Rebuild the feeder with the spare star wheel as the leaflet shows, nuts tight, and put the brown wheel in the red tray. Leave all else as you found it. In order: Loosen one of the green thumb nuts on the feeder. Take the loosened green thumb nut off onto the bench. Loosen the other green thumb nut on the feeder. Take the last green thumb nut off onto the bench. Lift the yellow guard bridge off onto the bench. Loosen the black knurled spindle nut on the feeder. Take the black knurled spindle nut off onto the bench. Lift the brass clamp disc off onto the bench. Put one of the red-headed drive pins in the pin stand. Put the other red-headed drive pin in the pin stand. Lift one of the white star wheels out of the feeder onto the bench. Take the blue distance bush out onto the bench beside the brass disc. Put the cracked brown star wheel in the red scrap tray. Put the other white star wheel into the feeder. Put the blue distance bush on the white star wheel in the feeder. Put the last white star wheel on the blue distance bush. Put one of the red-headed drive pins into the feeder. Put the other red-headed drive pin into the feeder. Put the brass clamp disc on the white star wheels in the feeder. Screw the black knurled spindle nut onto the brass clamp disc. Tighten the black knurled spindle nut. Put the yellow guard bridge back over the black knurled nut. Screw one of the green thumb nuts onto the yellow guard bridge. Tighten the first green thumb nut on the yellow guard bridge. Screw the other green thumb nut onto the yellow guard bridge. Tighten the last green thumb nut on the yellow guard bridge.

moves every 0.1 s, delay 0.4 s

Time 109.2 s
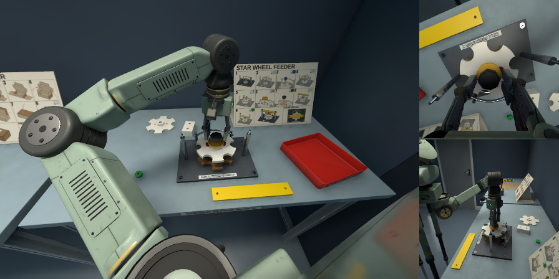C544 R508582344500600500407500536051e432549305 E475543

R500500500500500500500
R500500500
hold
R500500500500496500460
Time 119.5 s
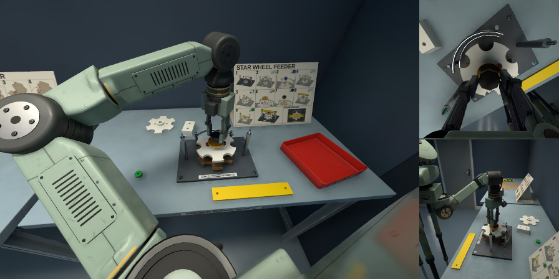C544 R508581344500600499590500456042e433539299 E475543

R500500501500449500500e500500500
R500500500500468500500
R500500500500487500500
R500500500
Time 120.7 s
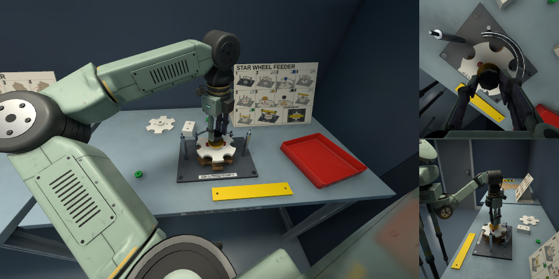C544 R508579345500600500566500575042e433538298 E475543

R498522564501509500500
R498526563501509500500
R498537553502509500500
R499547541502508500500
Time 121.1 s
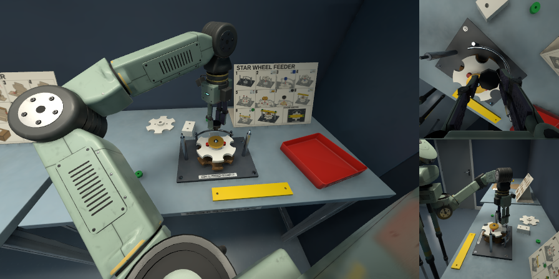C544 R508578359500600499571500570042e439540306 E475543

R499549524502506500500
R500545511501505500500
R500531503
R500517500501501500500
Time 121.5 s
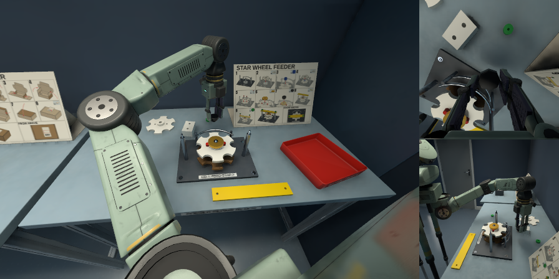C544 R507590384501600498580501560042e449549319 E475543

R500507499
hold
hold
hold
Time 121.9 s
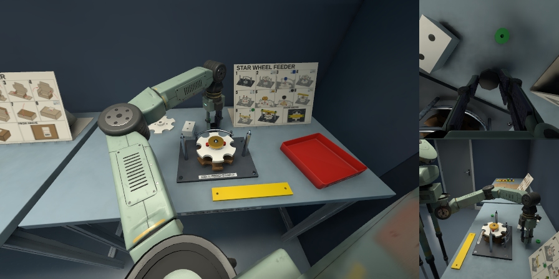C544 R507607391500600499584500555042e450558322 E475543

hold
hold
R499500500
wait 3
R500501500500500500527
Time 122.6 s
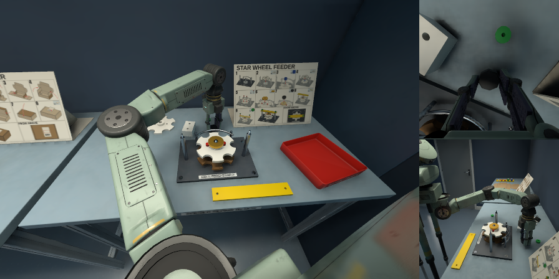C544 R507609391500600500584500554042e449558322 E475543

hold
hold
hold
hold
hold
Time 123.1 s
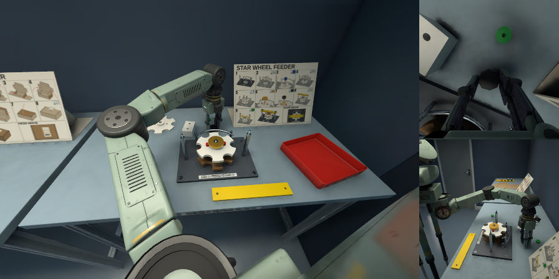C544 R507609391500600500584500554043e449559322 E475543

hold
hold
R500494500
R500486500
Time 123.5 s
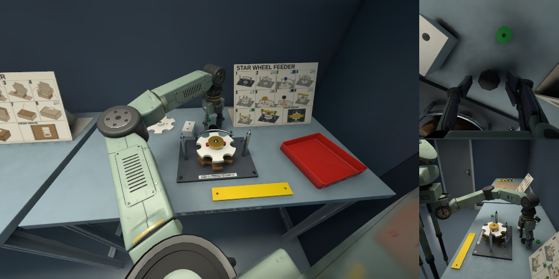C544 R507610391500600500584500554069e449559322 E475543

R501474500500512500500
R501464500500532500500
R500460495500547501500
R501461486500553501500
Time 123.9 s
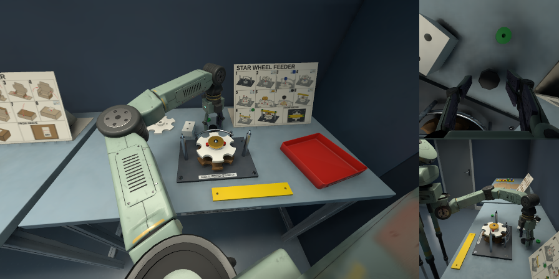C544 R507608391500600500584500554069e449558322 E475543

R501467474500556500500e492494493
R501478462500557500500
R501487455500558500500e478493482
R501490453499557500500e479492481
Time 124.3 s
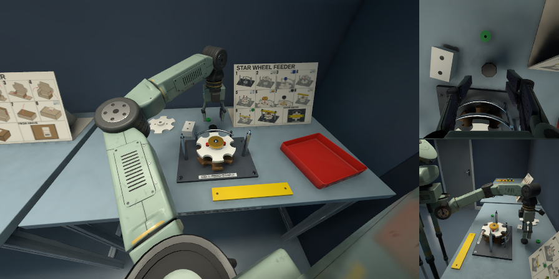C544 R507593389500600500600500507069e451553322 E475543

R501489452499558501500e480493481
R501490453499557500500e482495482
R502492452499558500500e483495482
R502495453499556500500e485498484
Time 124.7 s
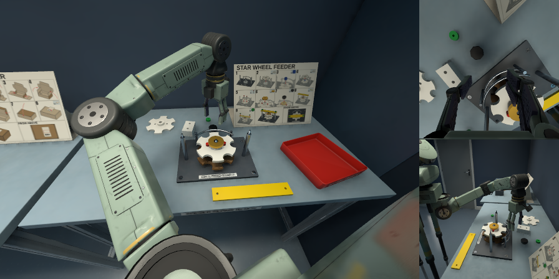C544 R508584373500600501572501431069e445550316 E475543

R502504462499547501500e487505490
R501519476498532500500e489506492
R500525488498518500500e492502492
R500520495
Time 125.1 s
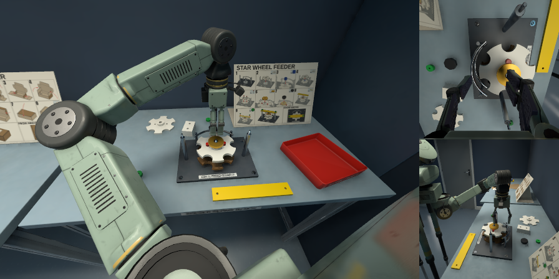C544 R508580354500600501497501400069e436548308 E475543

R500511499
hold
R500501500
hold
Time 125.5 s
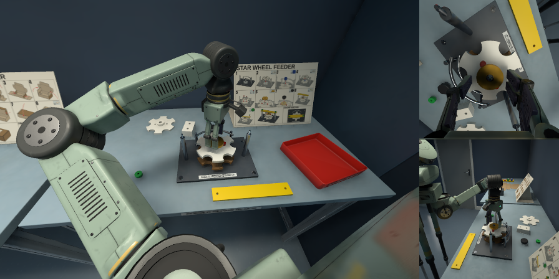C544 R508587344500600500456500410069e432549304 E475543

hold
R500500500500501500460
R500500500500501500460
R500500500500500500460
R500500500500499500460
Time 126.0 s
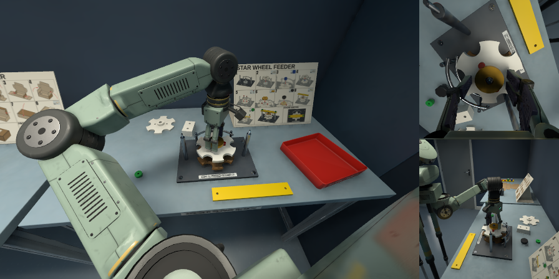C544 R508588344500600500457500410069e431550304 E475543

R500500500500500500460
R500500500500500500490
R500500500500500500490
R500500500500500500490
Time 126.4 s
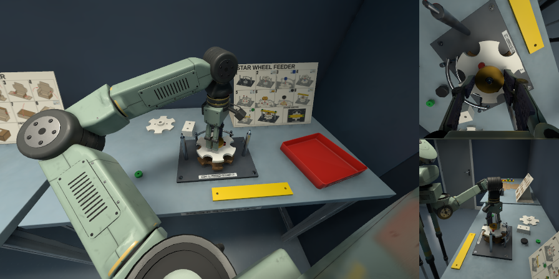C544 R508588344500600500456500410057e431550304 E475543

R500497500
R500492500
R500488500
R500487500
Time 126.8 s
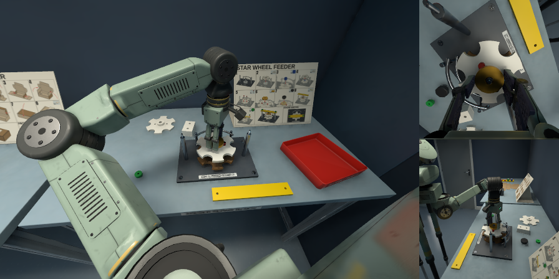C544 R508588344500600500456500410056e431550304 E475543

R497484496
R492479490
R483482479
R473493467
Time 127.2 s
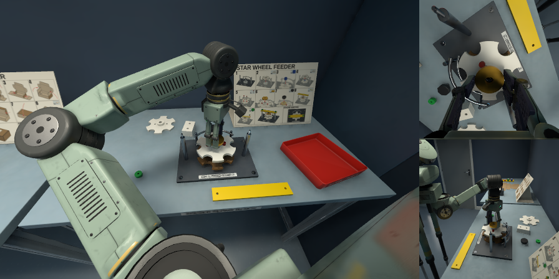C544 R508585344500600500456500410056e431548303 E475543

R462501461e468502453
R454504461e466503442
R448508465e469504434
R444514472e474505428
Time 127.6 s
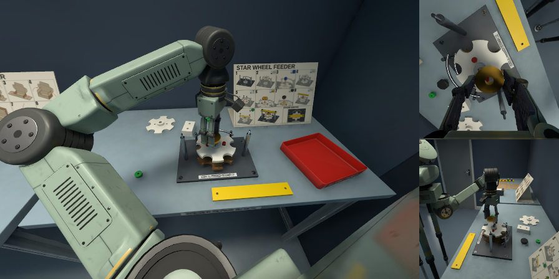C544 R503578338500600501456501410056e429546299 E475543

R446523478e481508431
R451534481e487509434
R455542482e490517442
R460544484e496513447
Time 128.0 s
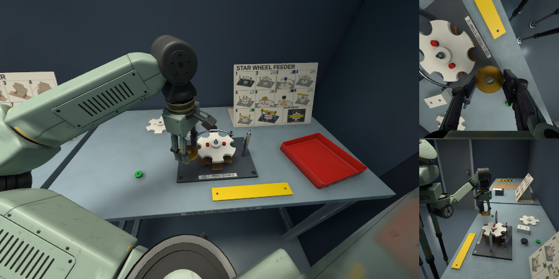C544 R484581323500600501456501410056e415548276 E475543

R468543487e499512458
R480539491
R491530496
R498518500
